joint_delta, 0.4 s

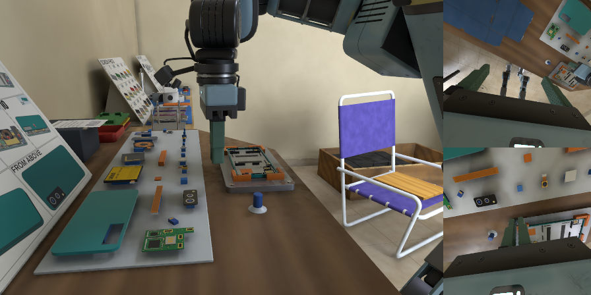R joints -34 139 59 108 102 -71 72, 501 -214 57, 0 0 -100, -21 -98 0, 7. L joints 140 19 -74 86 -75 112 -108, 500 73 284, 0 0 -100, 0 -100 0, 110. Torso joints 320. Base. Camera 669 261 226, -33 -90 -30, -94 35 -1

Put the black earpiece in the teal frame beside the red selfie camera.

R527471485629470516620501 L499500499500499499500500 B500500500
